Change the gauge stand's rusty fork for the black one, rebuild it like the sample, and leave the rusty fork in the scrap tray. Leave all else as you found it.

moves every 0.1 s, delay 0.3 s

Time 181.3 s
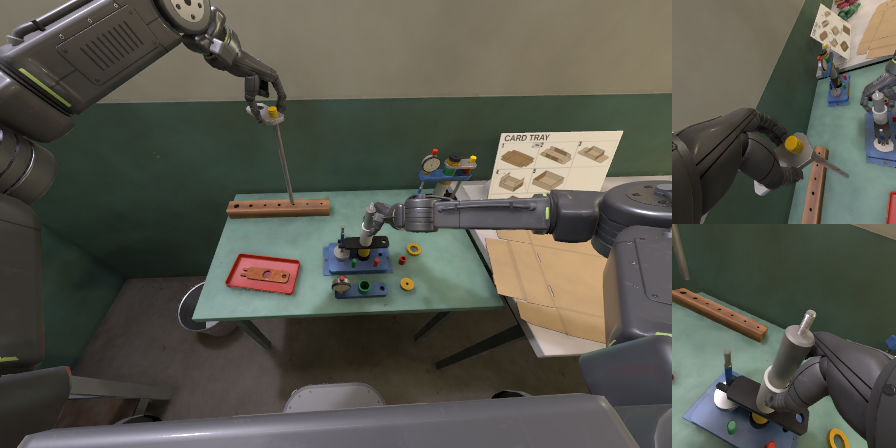C550 R524626353461592501497498600033t512512605i520557605m505557605r491536547l482535543e603556295 L465554372500600499432500427035t513486605i520439605m506439605r492464547l482465543e409531296 E497550

Rt500492500i500512500m500512500r500500503l501498502
Rt500489500i500516500m500517500r500498505l500499504
Ri500514500m500514500r501497504
Rt501497500r500499504l500500502
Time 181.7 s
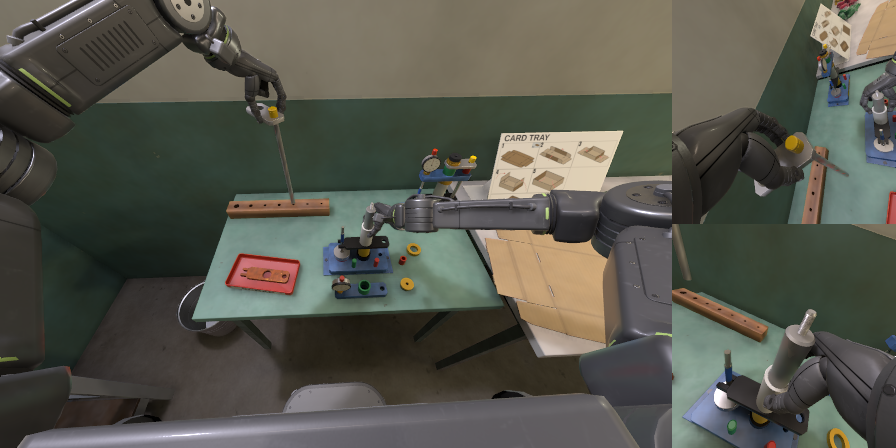C550 R524627353461592501497498600040t512509605i520561605m505561606r491536547l482535543e603556295 L465554372500600499432500427035t514486605i520439605m506439605r492464547l482465543e409531296 E497550

Rr500499504l500500503
R500499499r500500502
R503499499t500501500r500500502
R507499499
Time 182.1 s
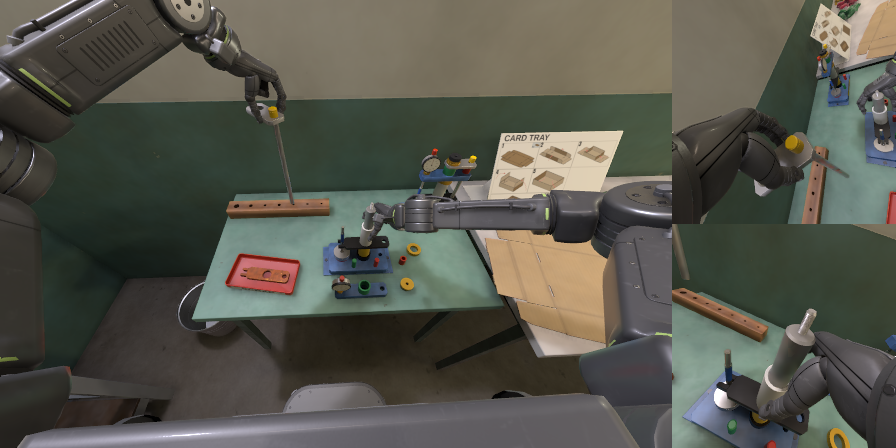C550 R524627353461592501497498600065t513500605i520577605m505577606r492534553l482533547e603556295 L465554372500600499432500427035t514486605i520439605m506439605r492464547l482465543e409531296 E497550

R517499499l501500501
R527499499
R540500501
R550501504500500499500l500499501e520490480
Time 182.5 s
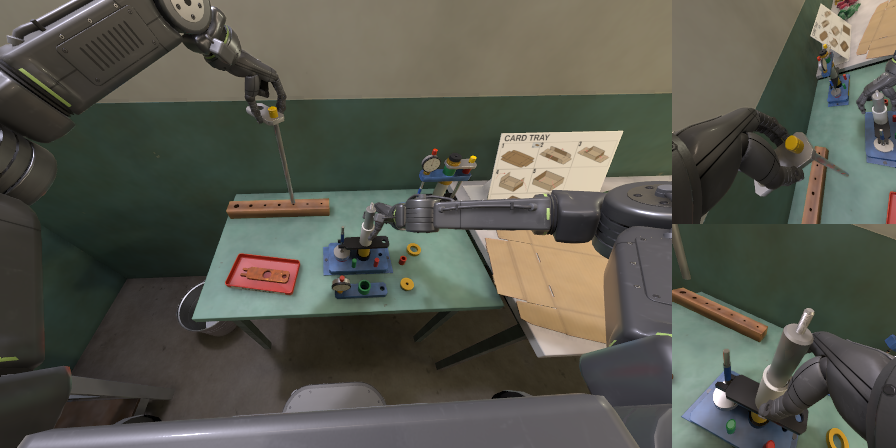C550 R526627353461592501497498600064t513501605i520578605m505577606r492534555l482533549e604556294 L465554372500600499432500427035t514486605i520439605m506439605r492464547l482465543e409531296 E497550

R557503508500501497500e518487481
R560505511500501496500e514488485
R560509513500501495500e511497486
R559514514500500494500e509504488
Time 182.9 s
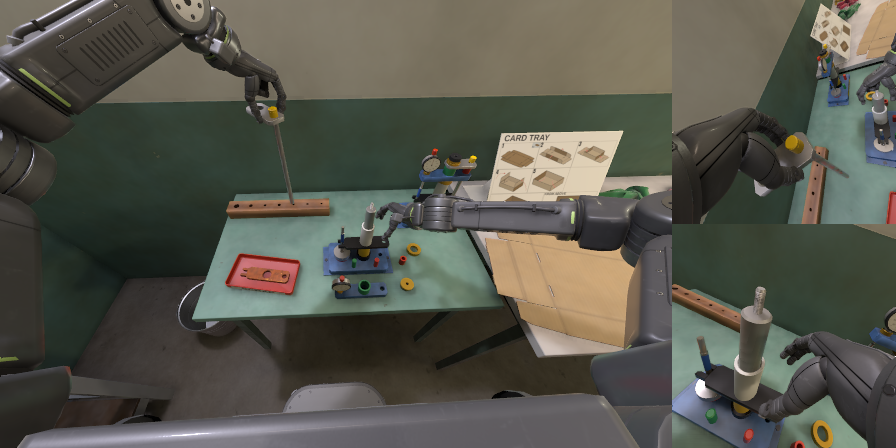C550 R539627354461592500497498600064t513501605i520578605m505577606r492534556l482533550e611553287 L465554372500600499432500427035t514486605i520439605m506439605r492464547l482465543e409531296 E497550

R552521512501500494500e505509493
R543528510501500495500e500513499
R530535507
R520541504500500497500
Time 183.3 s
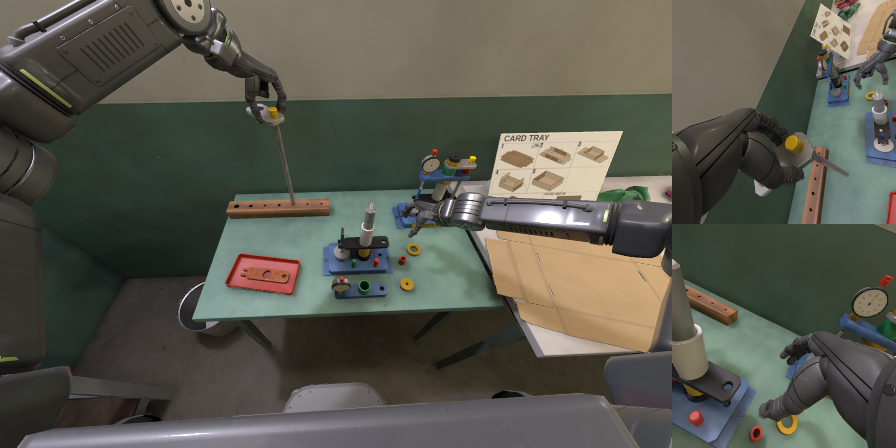C550 R560631359466594500497498600064t513501605i520578605m505577606r492534556l482532550e614553282 L465554372500600499432500427035t514486605i520439605m506439605r492464547l482465543e409531296 E497550

R510544502
R505545500
R501543499
R500539498
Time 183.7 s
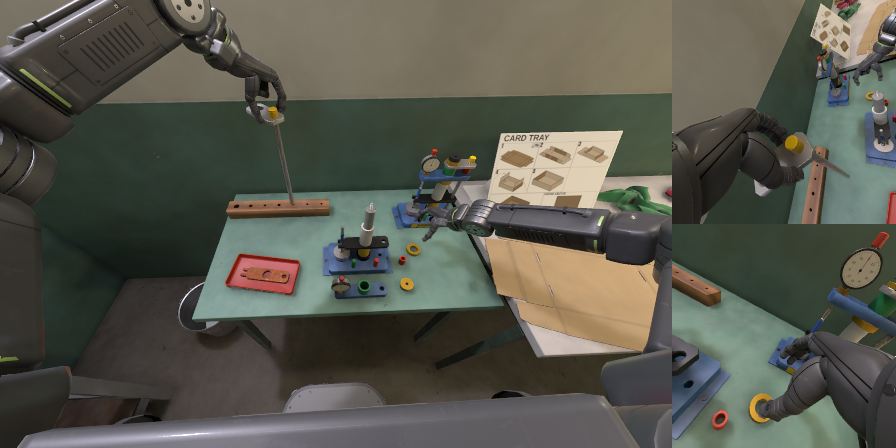C550 R570643361470595501497498600064t513501605i520578605m505577606r492534556l482532550e612559284 L465554372500600499432500427035t514486605i520439605m506439605r492464547l482465543e409531296 E497550

R500530498
R499520498
R500511499
hold
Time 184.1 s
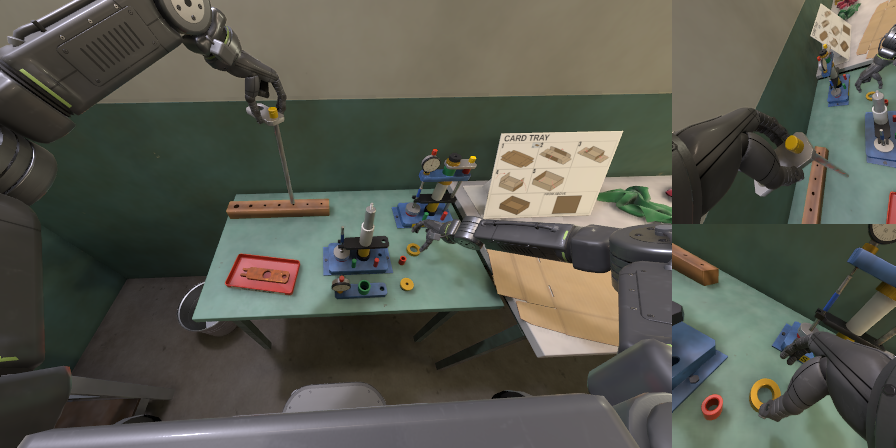C550 R571659362470596500497498600064t513501605i520578605m505577606r492534556l482532550e608569286 L465554372500600499432500427035t514486605i520439605m506439605r492464547l482465543e409531296 E497550

R499501499
hold
hold
hold
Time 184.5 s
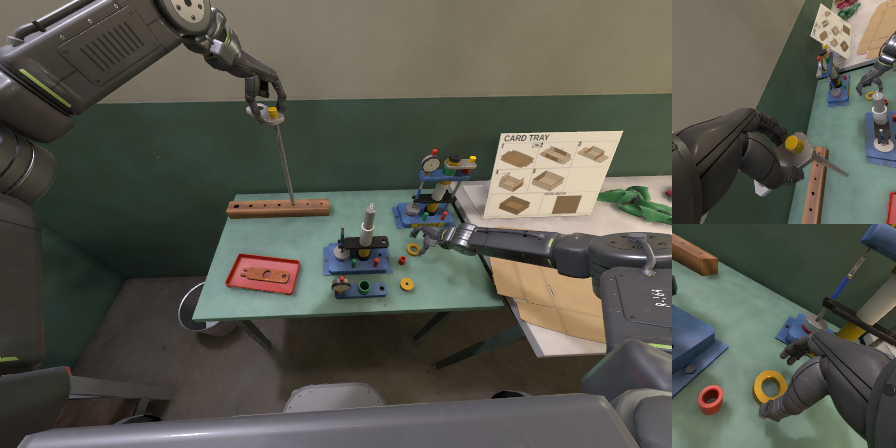C550 R571662362471596501497498600064t513501605i520578605m505577606r492534556l482532550e607571287 L465554372500600499432500427035t514486605i520439605m506439605r492464547l482465543e409531296 E497550

hold
R499501498i500499500m500499500
R499505498t500504500i500496500m500495500
R499510498i500496500
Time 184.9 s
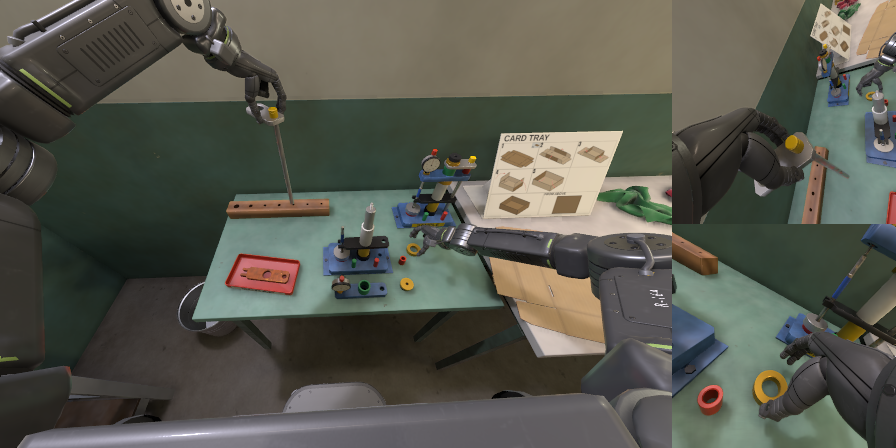C550 R571663362471596501497498600064t513501605i520578605m505577606r492534556l482532550e607572287 L465554372500600499432500427035t514486605i520439605m506439605r492464547l482465543e409531296 E497550

R498513498t500504500i500495500m500495500
R499512497t500504500i500495500m500495500
R498509497t500504500i500495500m500495500
R499505497t500504500i500495500m500495500
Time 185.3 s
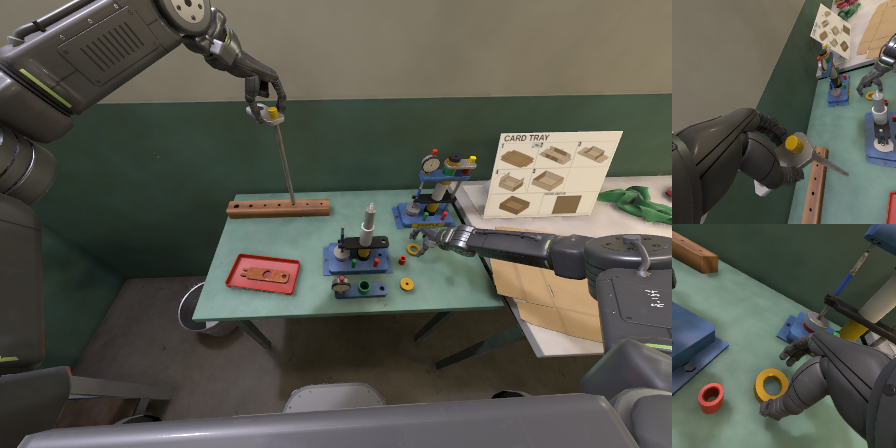C550 R571665362471596501497498600057t513504605i520574605m505573606r492534556l482532550e606574287 L465554372500600499432500427035t514486605i520439605m506439605r492464547l482465543e409531296 E497550

Rt500504500i500495500m500495500
Rt500504500i500495500m500494500
Rt500499500i500495500m500497500
Rt500504500i499498500m500498499
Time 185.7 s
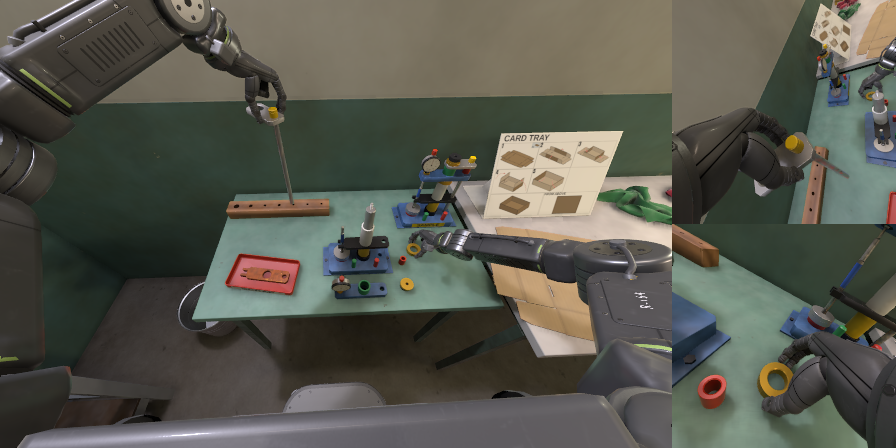C550 R571668361471596501497498600047t513508605i520568605m505567606r492534556l482532550e605576287 L465554372500600499432500427035t514486605i520439605m506439605r492464547l482465543e409531296 E497550

Rt500514498i499496499m500495498r500500498l500500498
Rt501523496i499492498m500491497l501500498
Rt501522496i499491498r500500497l501500498
Rt501522496i499488498m500488497l501501498
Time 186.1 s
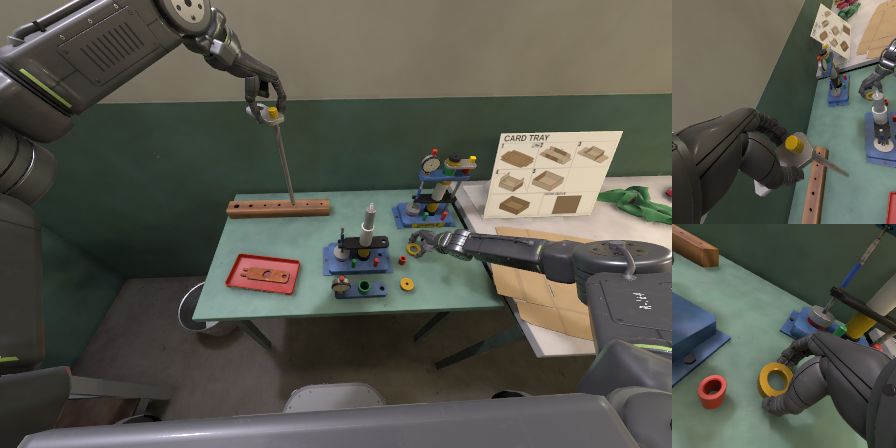C550 R571668361471596501497498600044t513508605i520565606m505565605r492534556l482532550e605576287 L465554372500600499432500427035t514486605i520439605m506439605r492464547l482465543e409531296 E497550

R499495499r500500498
R499489498r500500498l500500498
R498477498t501519497i499490499m500490498r500500498l500500498
R497465498t501516498i499492499m500492498r500500498
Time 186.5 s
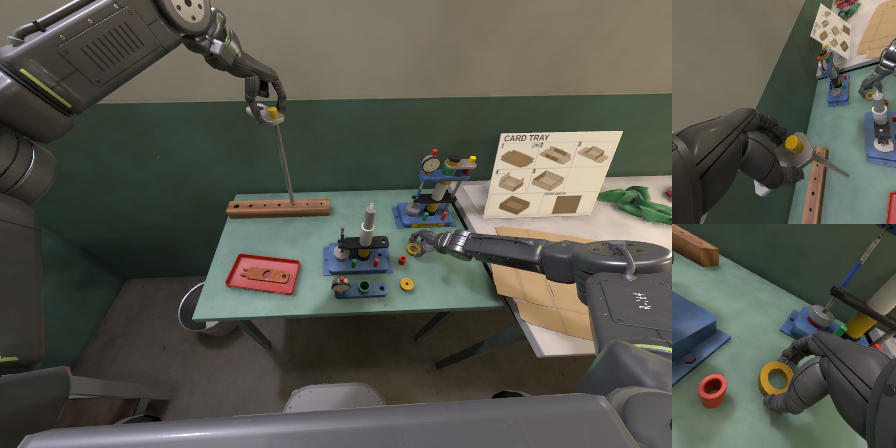C550 R571668361471596501497498600041t513511604i520565605m505564605r492534553l483533547e605576287 L465554372500600499432500427035t514486605i520439605m506439605r492464547l482465543e409531296 E497550

R495451498r500500498l500500498
R495441497t502517498m500491498r500500498
R494434497t502520497i499490499m499490498r500501498l500501498e515458493
R494432496t502522496i499489498m499489497e513458492
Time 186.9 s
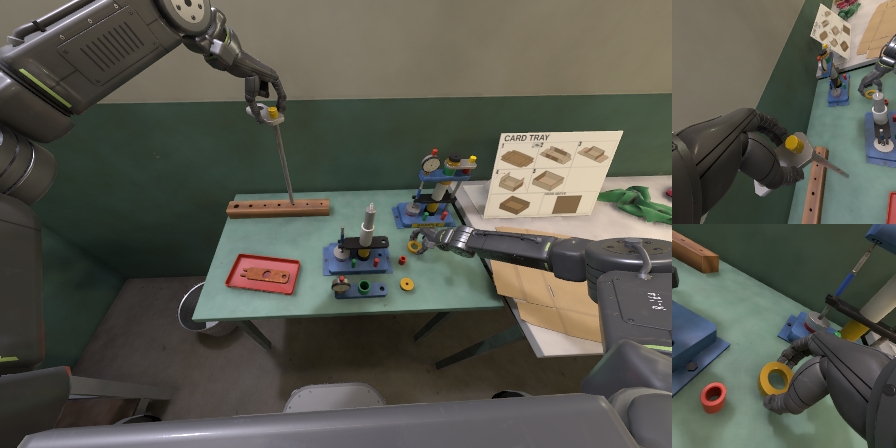C550 R570661361471596501497498600042t512510605i520565605m505564605r492534550l482533545e609570285 L465554372500600499432500427035t514486605i520439605m506439605r492464547l482465543e409531296 E497550

R493431496t502523496r500501499e512461490
R493430497l500501499e511466488
R494430497r500501499e509472486
R493430497e507475488
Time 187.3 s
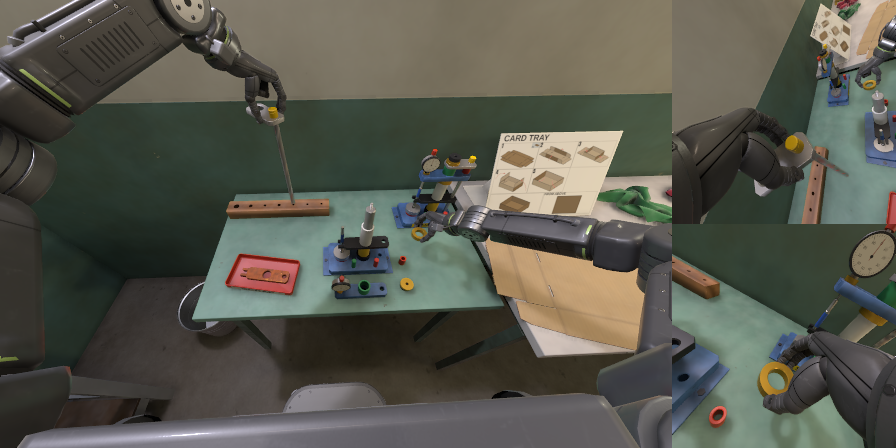C550 R569637361471596501497498600041t513510605i520564605m505564605r492535548l482534543e615556281 L465554372500600499432500427035t514486605i520439605m506439605r492464547l482465543e408531296 E497550

R489431496e505478490
R482433495e502479494
R469439493e497480502
R457449490e491481511
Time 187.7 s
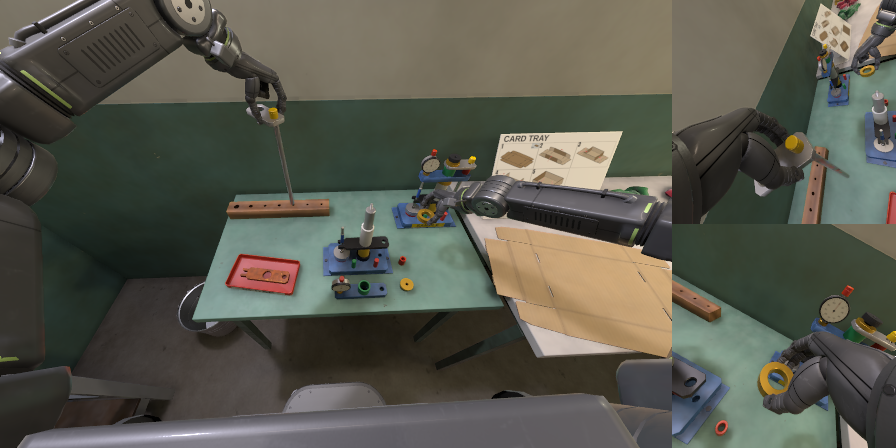C550 R567616361471596501497498600041t513510605i520564605m504564605r492535547l482535542e618547276 L465554372500600499432500427035t514486605i520439605m506439605r492464547l482465543e409531296 E497550

R445464488e485483520
R438478487e479485527
R434489487e474486532
R435495487
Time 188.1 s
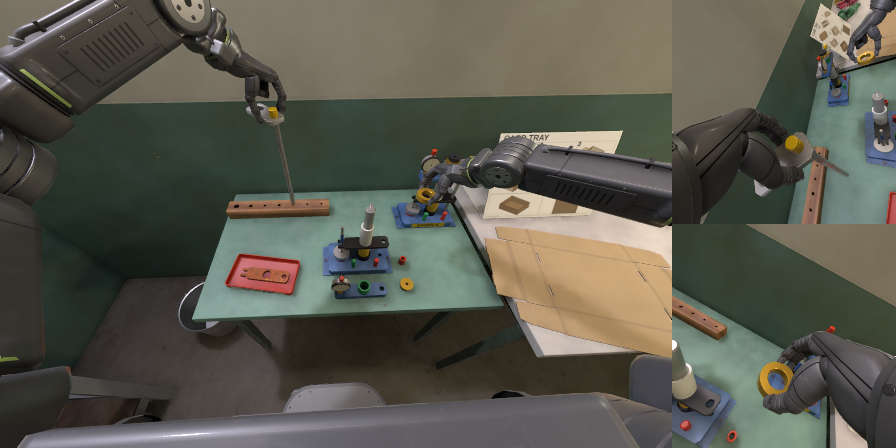C550 R556597359471596501497498600041t513510605i520564605m504564605r492535547l482535542e616541277 L465554372500600499432500427035t514486605i520439605m506439605r492464547l482465543e408531296 E497550

R442500487
R452506489
R468515492 Lt503461485m499517493
R483522495
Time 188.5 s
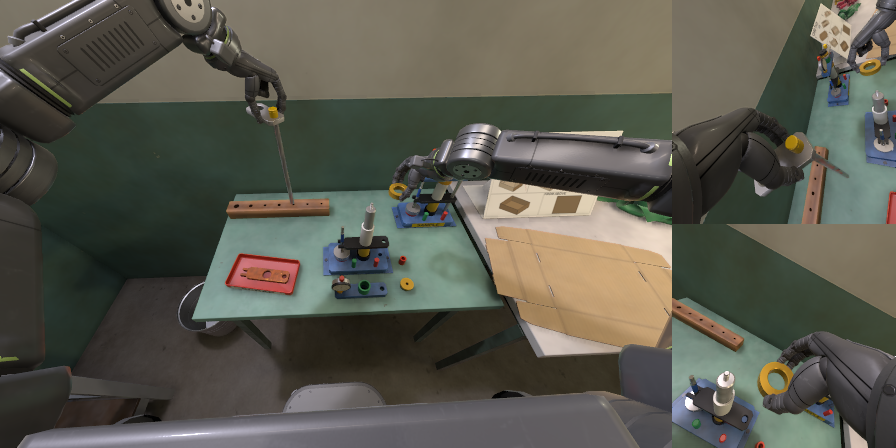C550 R535593355471596501497498600041t513510605i520564605m504564605r492535547l482535542e608537288 L465554372500600499432500427035t514486605i520439605m506439605r492464547l482465543e409531296 E497550

R494522497
R499517498
R500509498
R500504498
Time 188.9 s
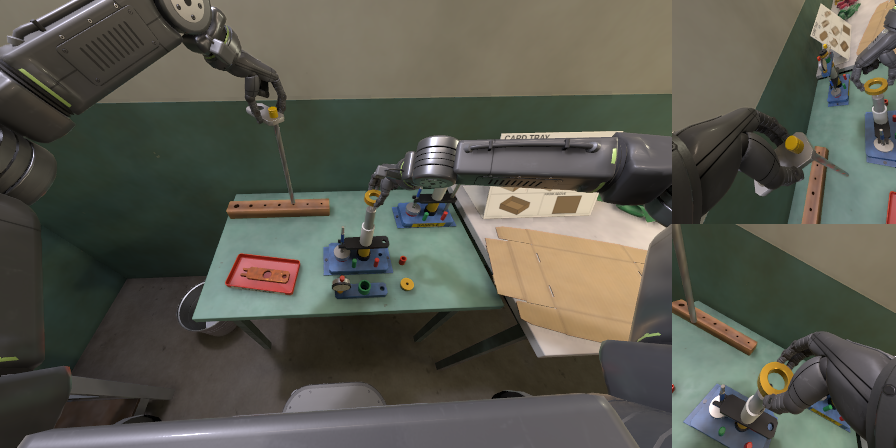C550 R524598353471596501497498600041t513510605i520564605m504564605r492535547l482535542e603539294 L465554372500600499432500427035t513486605i520439605m506439605r492464547l482465543e409531296 E497550

hold
hold
hold
Rt501523496m501489497r499501500
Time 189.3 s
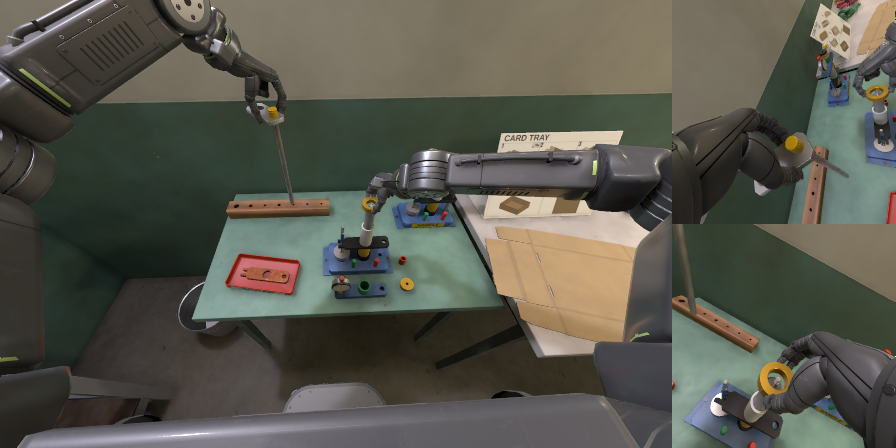C550 R524602353471596501497498600041t513510605i520564605m504564605r492535547l482535542e603541294 L465554372500600499432500427035t513486605i520439605m506439605r492464547l482465543e409531296 E497550

hold
hold
hold
hold
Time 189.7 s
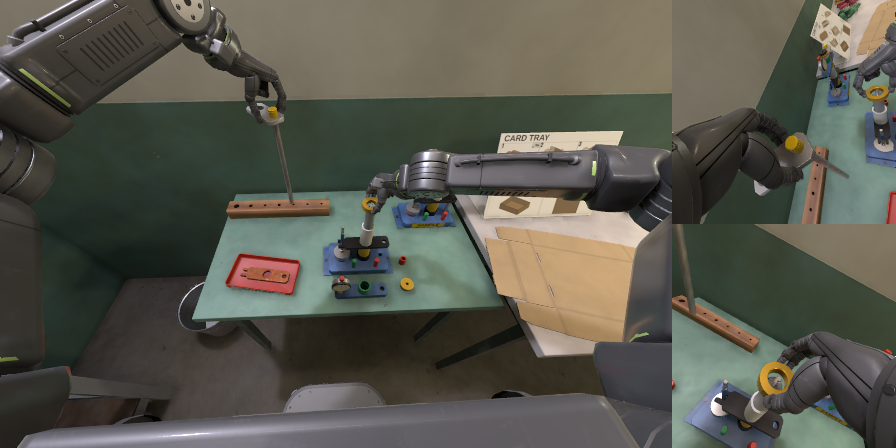C550 R524602353471596501497498600041t513510605i520564605m505564605r491536547l482535542e603541294 L465554372500600499432500427035t513486605i520439605m506439605r492464547l482465543e409531296 E497550

hold
hold
hold
hold
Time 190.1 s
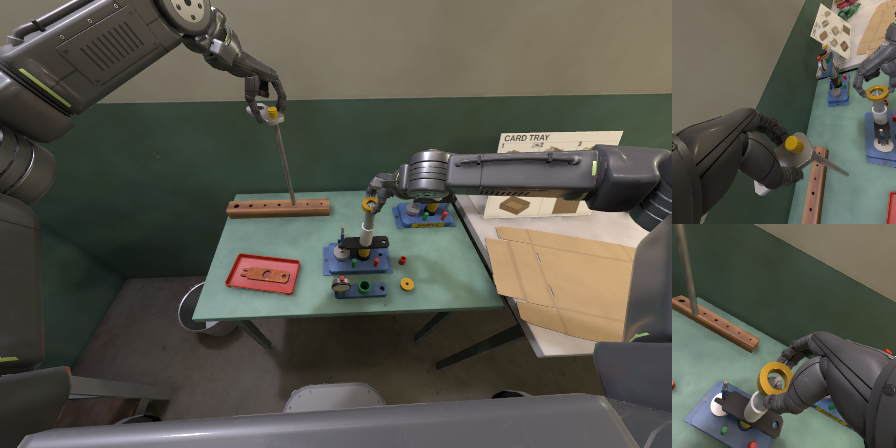C550 R524602353471596501497498600041t513510605i521564605m506564605r491536547l482535542e603541294 L465554372500600499432500427035t513486605i520439605m506439605r492464547l482465543e409531296 E497550

hold
R501501498
R501504498e499499501
R501508498
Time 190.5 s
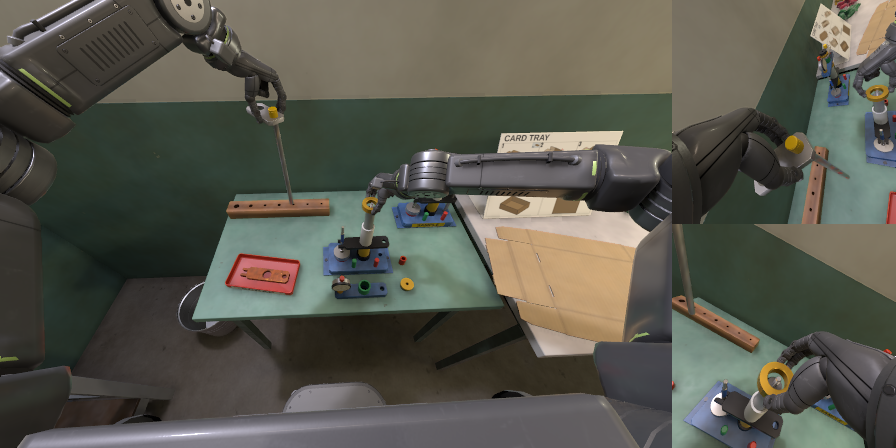C550 R524602353471596501497498600041t513510605i521564605m506564605r491536547l482535542e603541294 L465554372500600499432500427035t513486605i520439605m506439605r492464547l482465543e409531296 E497550

R500510498
R500515498
R500520498
R500528498
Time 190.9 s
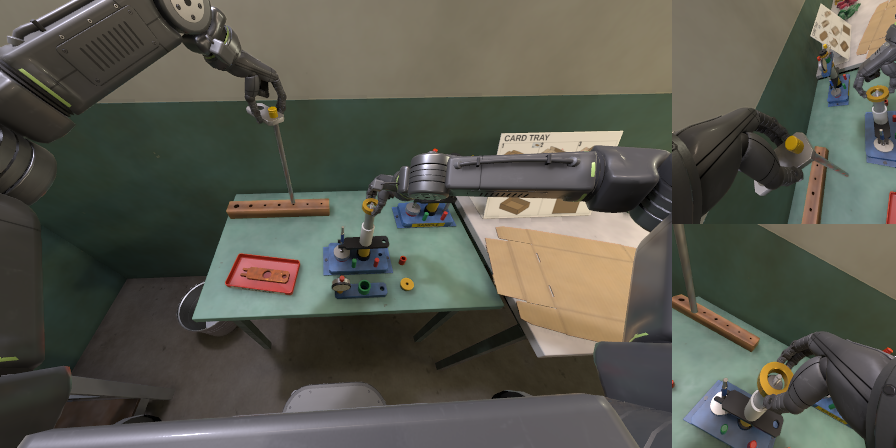C550 R524604353471596501497498600041t513510605i521564605m506564605r491536547l482535542e603541294 L465554372500600499432500427035t513486605i520439605m506439605r492464547l482465543e409531296 E497550

R500533498
R500532498
R500525499e495514505 Lt505461485
R500516499e496509504
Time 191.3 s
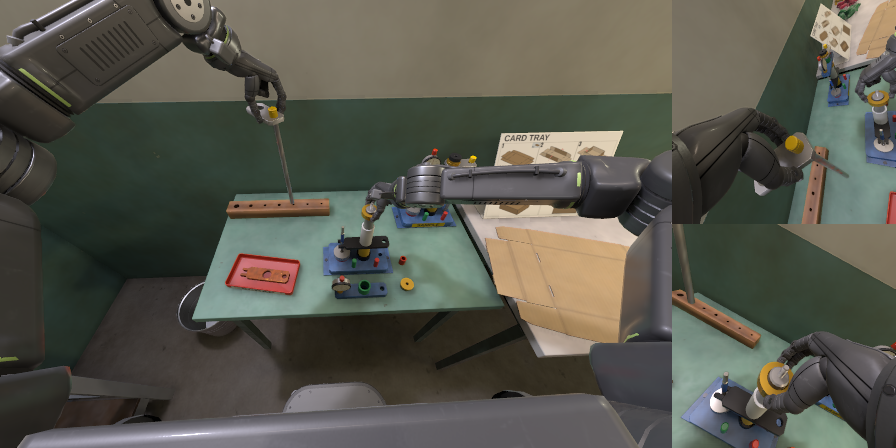C550 R524611353471596501497498600041t513510605i521564605m506564605r491536547l482535542e602546296 L465554372500600499432500427035t513486605i520439605m506439605r492464547l482465543e409531296 E497550

R500510498e496505503
R500505498e498503502
Rt503523496e498502502
hold
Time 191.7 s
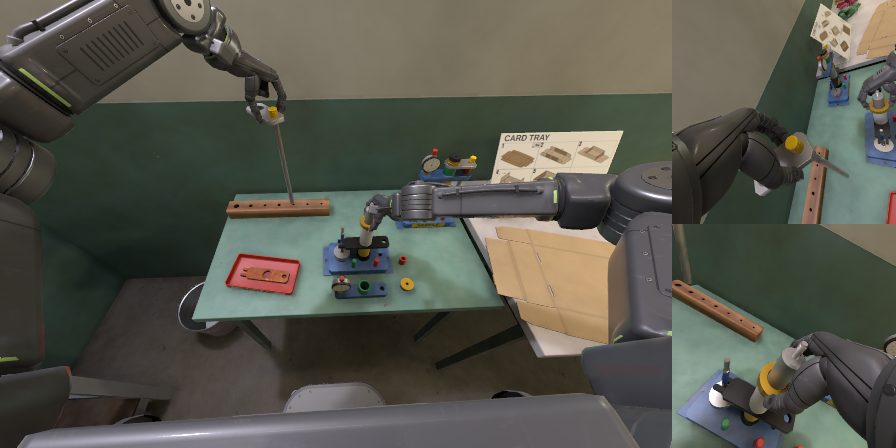C551 R524620352471596501497498600041t513510605i521564605m506564605r491536547l482535542e601551297 L465554372500600499432500427035t514486605i520439605m506439605r492464547l482465543e409531296 E497550

hold
hold
R500500499t500512499i499494499m500495499
Rt499500500i500499500m500500501
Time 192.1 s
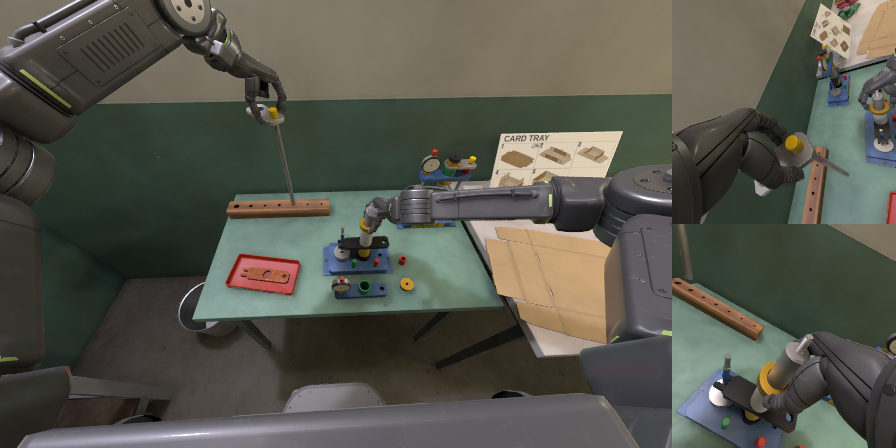C550 R524622353471596501497498600041t514510605i521564605m506564605r491536547l482535542e601551297 L465554372500600499432500427035t514486605i520439605m506439605r492464547l482465543e409531296 E497550

Rt500499500i500501500m500501500
Rt500499500i500502500m500502500
Rt500499500i500502500m500502500
Rt500498500i500503500m500503500
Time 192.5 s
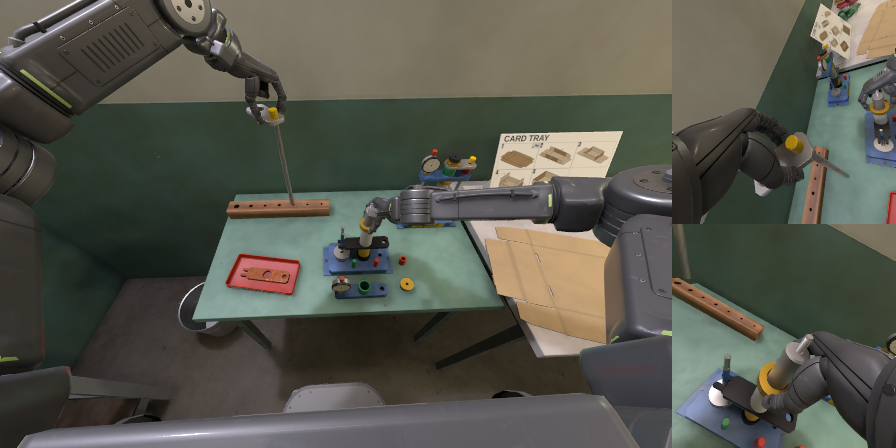C550 R524622353471596501497498600044t514508605i521565605m506564606r491536547l482535542e601551297 L465554372500600499432500427035t514486605i520439605m506439605r492464547l482465543e409531296 E497550

Rt499493500i500509500m500509500r500498502l500499503
Rt499492500i499511500m500511500r500499503
Rt499496500i499508500r500499506l501498505
Rr500499504l500499503
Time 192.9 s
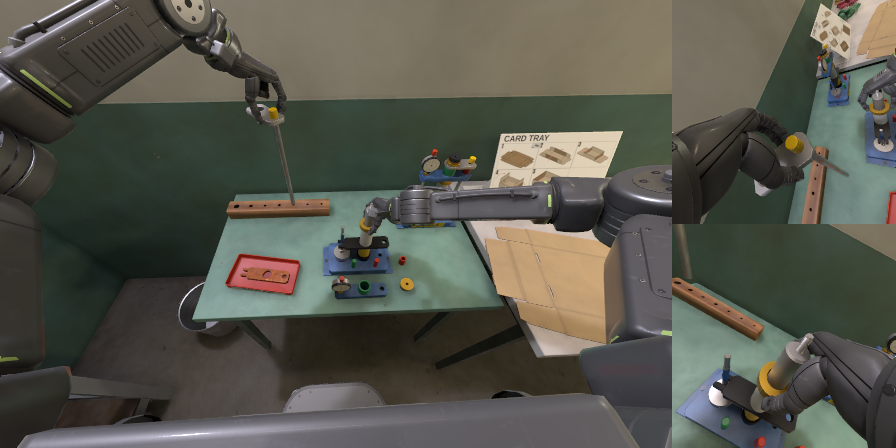C550 R524622353471596501497498600049t514506605i521568605m506568606r491536547l482535542e601551297 L465554372500600499432500427035t514486605i520439605m506439605r492464547l482465543e409531296 E497550

R502499498r500500503
R507499498r500500502l500500501
R516499499l501500501
R527499500l501500501
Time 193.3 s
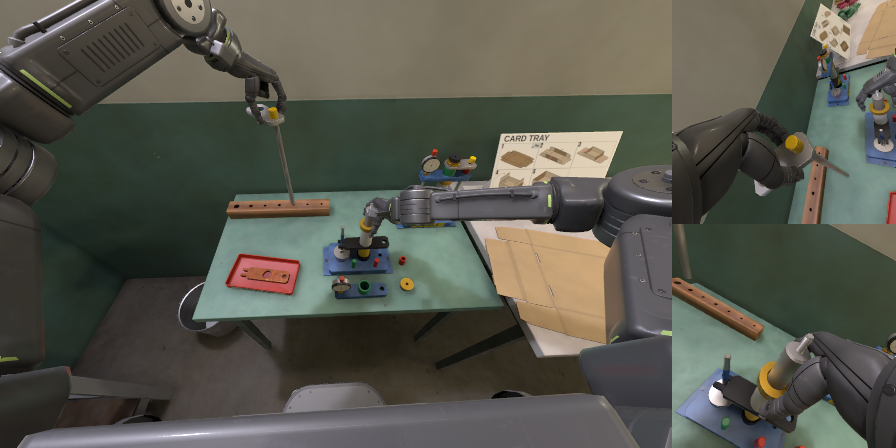C550 R524622353471596501497498600064t513501605i520578606m506577606r491534553l482533547e601551297 L465554372500600499432500427035t514486605i520439605m506439605r492464547l482465543e409531296 E497550

R537501494r500500501l501500501
R543505484l500500502e530501471
R539509472r500499501e529503468
R527511465e524504471
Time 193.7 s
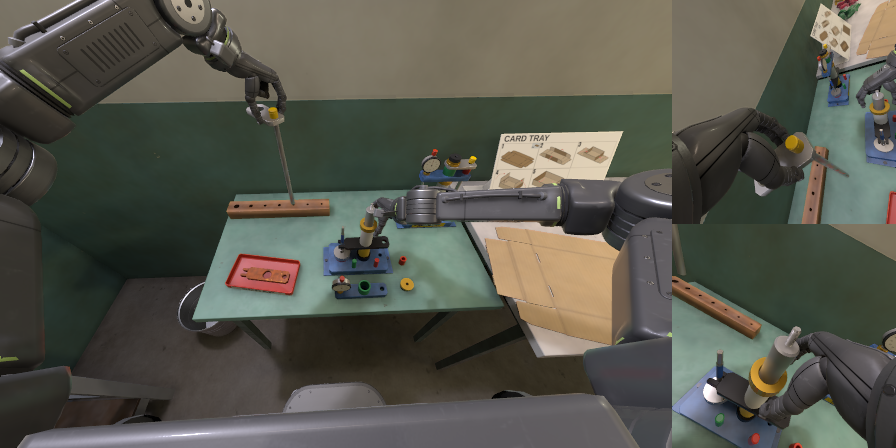C550 R530622353471596501497498600064t513501605i520578606m506578606r491534554l482533549e606551292 L465554372500600499432500427035t514486605i520439605m506439605r492464547l482465543e409531296 E497550

R513510466
R505508474500500500500
R501505483
R500503491
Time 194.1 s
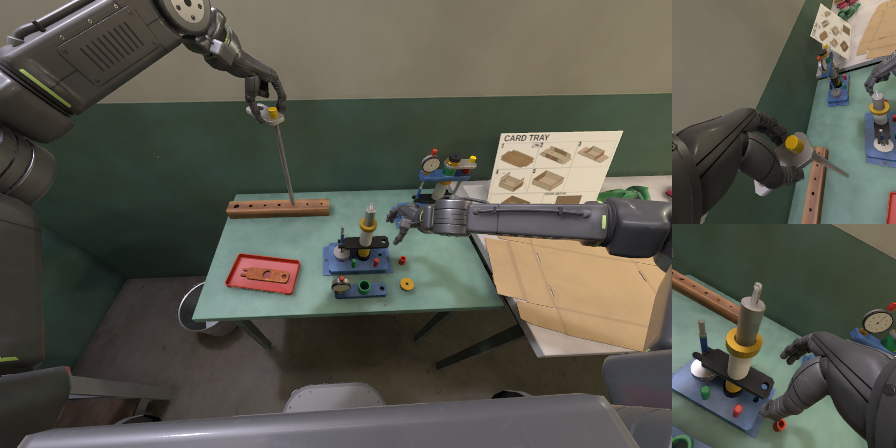C550 R542624344470596501497498600064t513501605i520578606m506578606r491534556l482533550e614552282 L465554372500600499432500427035t514486605i520439605m506439605r492464547l482465543e408531296 E497550

hold
hold
hold
hold
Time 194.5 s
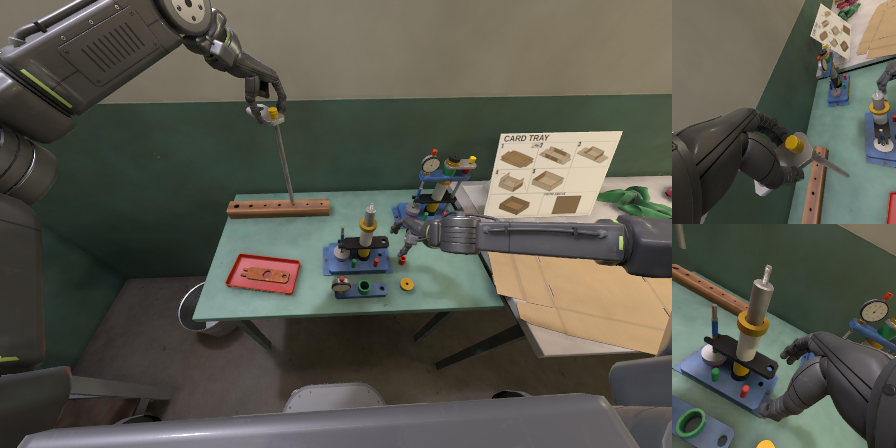C550 R543627339470596501497498600064t513501605i520578606m506578606r491533556l482533550e616554280 L465554372500600499432500427035t514486605i520439605m506439605r492464547l482465543e409531296 E497550

hold
hold
Rt500497500i500503500m499502500r500500503
Rt500493500i499508500m499506500r500501521l502496510
